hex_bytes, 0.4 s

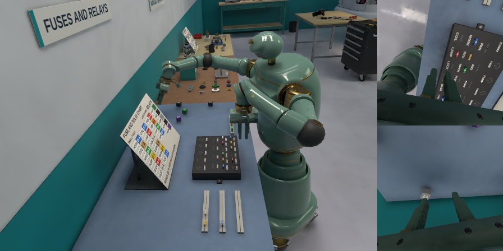R -234 652 1535, -39 92 -6, 14 -1 -99, 48. L 184 613 993, -1 100 0, -100 -1 9, 15. Base. Camera 765, -4 48 88, 100 8 0

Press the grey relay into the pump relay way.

7156FE92298E78EB4E906800800800800800800DC9800800800
